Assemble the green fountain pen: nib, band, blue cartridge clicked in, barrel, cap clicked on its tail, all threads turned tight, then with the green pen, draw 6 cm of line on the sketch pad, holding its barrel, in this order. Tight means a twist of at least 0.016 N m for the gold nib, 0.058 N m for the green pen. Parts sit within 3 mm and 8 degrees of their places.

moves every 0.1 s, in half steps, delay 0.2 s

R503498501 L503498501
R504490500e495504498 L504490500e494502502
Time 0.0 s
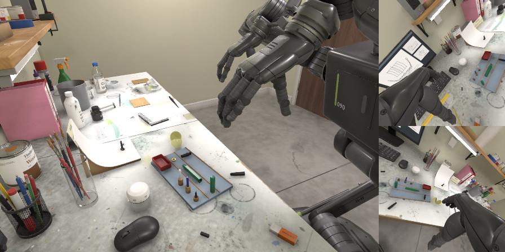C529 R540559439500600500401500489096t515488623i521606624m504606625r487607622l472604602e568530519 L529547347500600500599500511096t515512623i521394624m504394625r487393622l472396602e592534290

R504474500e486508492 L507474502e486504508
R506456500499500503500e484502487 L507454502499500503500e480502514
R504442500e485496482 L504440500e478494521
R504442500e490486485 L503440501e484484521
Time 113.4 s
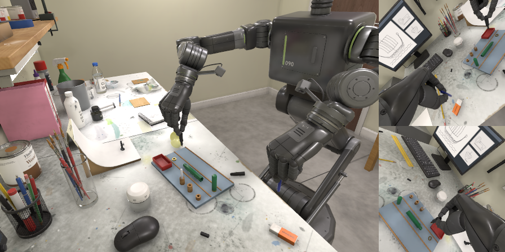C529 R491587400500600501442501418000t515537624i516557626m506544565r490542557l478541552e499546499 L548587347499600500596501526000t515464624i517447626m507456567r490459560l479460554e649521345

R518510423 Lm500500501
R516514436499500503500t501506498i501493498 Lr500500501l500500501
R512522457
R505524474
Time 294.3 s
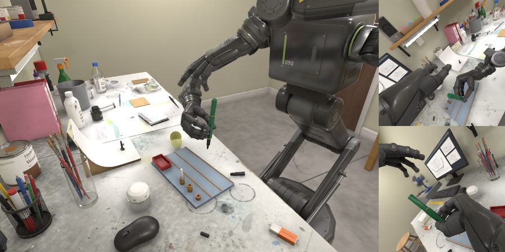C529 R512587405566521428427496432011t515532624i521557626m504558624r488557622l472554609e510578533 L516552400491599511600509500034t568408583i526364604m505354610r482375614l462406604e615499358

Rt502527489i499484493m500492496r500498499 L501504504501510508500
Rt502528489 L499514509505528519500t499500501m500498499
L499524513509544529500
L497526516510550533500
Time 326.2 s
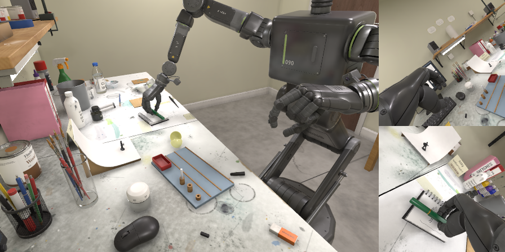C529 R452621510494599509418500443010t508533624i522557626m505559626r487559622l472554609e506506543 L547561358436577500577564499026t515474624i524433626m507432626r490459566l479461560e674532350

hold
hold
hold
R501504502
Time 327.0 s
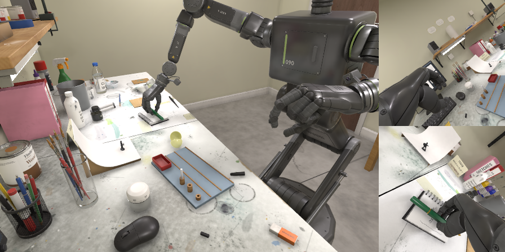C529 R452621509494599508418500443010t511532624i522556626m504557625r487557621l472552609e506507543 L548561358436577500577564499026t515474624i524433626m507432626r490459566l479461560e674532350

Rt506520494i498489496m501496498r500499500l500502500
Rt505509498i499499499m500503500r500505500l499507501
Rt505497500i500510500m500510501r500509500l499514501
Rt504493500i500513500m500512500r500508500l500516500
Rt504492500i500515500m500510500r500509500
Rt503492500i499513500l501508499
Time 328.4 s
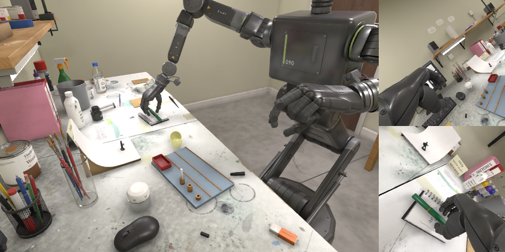C529 R451621509494599509418500443025t516531623i521572625m504569625r487568621l472570609e506507543 L548561358436577500577564499026t515474624i524433626m507432626r490459566l479461560e674532350

Rt499482504m500504501
Rt499480504i501502501
R503498503t499493501
R503488503t500499500
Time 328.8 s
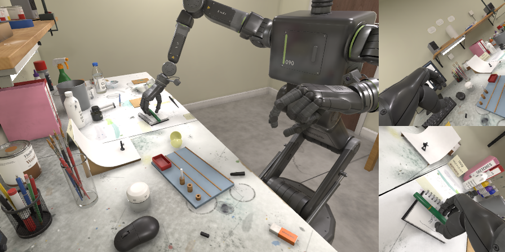C529 R451621509493599508418499443028t515526624i520568625m504569625r487570621l472572609e506507543 L548561358436577500577564499026t515474624i524433626m507432626r490459566l479461560e674532350

R503476501t500502500
R502468499
R502456499t500498500i500503500m500503500r500503500l501503500
R502436499t500498500
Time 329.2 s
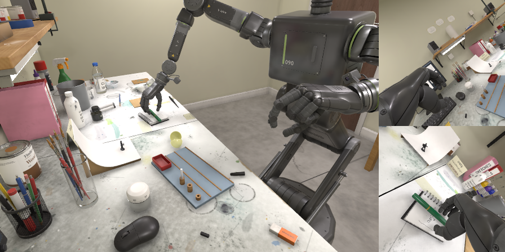C529 R451619510494599509418500443033t515523625i521570626m504570625r487571621l472573609e507505543 L547561358436577500577564499026t515474624i524433626m507432626r490459566l479461560e674532350

R502416499t500495500i500505500m500505500r500505500l500505500
R506406498t500496500i500504500m500504500r500504500l500504500
R514408497500500500500t500496500i500504500m500504500r500504500l500504500
R529410491t500495500i500505500m500505500r500505500l500505500
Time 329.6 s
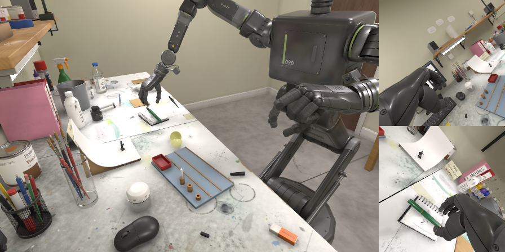C529 R452606510494599509418500443040t515520625i521574626m504574625r487575621l472577609e511496543 L547561358436577500577564499026t515474624i524433626m507432626r490459566l479461560e674532350

R548416486m500503500
R568420481t500494500i500506500m500506500r500506500l500505500
R568436481t500497500i500503500m500503500r500503500l500503500
R551456487t500494500i500505500m500506500r500505500l500505500e546460498
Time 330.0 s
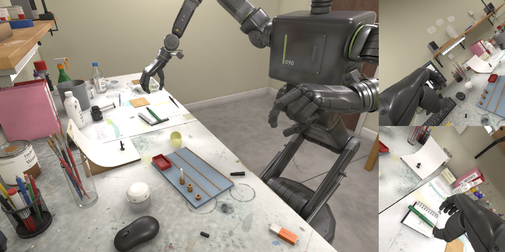C529 R458590508494599509418500443050t515515625i521579626m504579625r487580621l472582609e521483542 L547561358436577500577564499026t515474624i524433626m507432626r490459566l479461560e674532350

R531474492e530482510
R523482493m500503500r500503500e523490517
R523482493e523490515
R521484494e519492512
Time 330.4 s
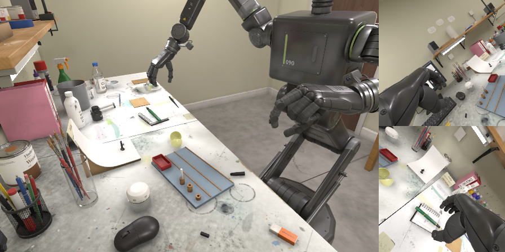C529 R467582505494599509418500443061t515509625i521585626m504585625r487585621l472588609e531474541 L548561358436577500577564499026t515474624i524433626m507432626r490459566l479461560e674532350

hold
hold
hold
hold
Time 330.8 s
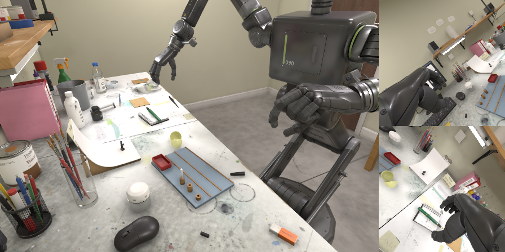C529 R471579504494599509418500443062t515508625i521585626m504586625r487586621l472588609e534472544 L548561358436577500577564499026t515474624i524433626m507432626r490459566l479461560e674532350

hold
hold
hold
hold
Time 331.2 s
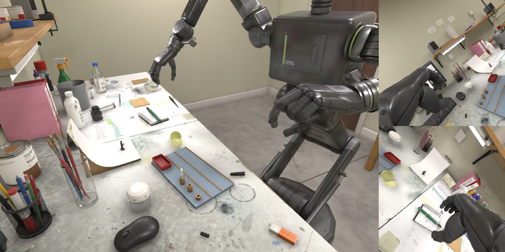C529 R470579504494599509418500443062t515508625i521585626m504586625r487586621l472588609e534472544 L547561358436577500577564499026t515474624i524433626m507432626r490459566l479461560e674532350

hold
R501498502
hold
hold
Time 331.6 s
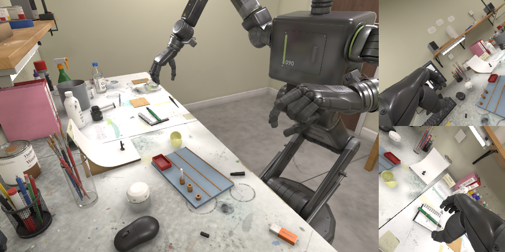C529 R470579504494599509418500443062t515508625i521585626m504586625r487586621l472588609e534472544 L548561358436577500577564499026t515474624i524433626m507432626r490459566l479461560e674532350

hold
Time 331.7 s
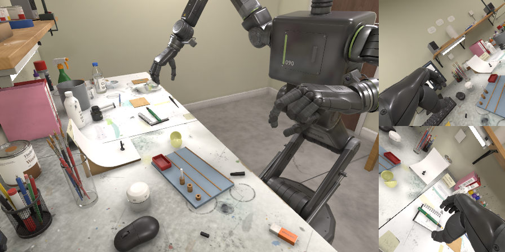C529 R470579505494599509418500443062t515508625i521585626m504586625r487586621l472588609e534472544 L547561358436577500577564499026t515474624i524433626m507432626r490459566l479461560e674532350

hold
R500500500
done
